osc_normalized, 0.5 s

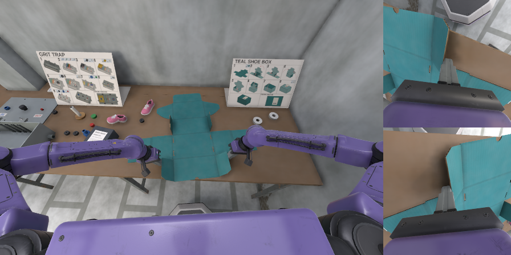R 396 -214 842, -2 34 -94, -5 94 34, 0. L 378 145 843, 2 -34 -94, -5 94 -34, 0. Base. Head -3 56. Camera 120 -3 1537, 56 -3 -83, -5 -100 0

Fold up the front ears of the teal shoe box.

[-0.025, 0.374, 0.064, -0.139, -0.017, -0.001, 1.00, 0.017, -0.375, 0.065, 0.138, 0.003, 0.002, 1.00, 0.000, 0.000, 0.000, 0.000, 0.000]
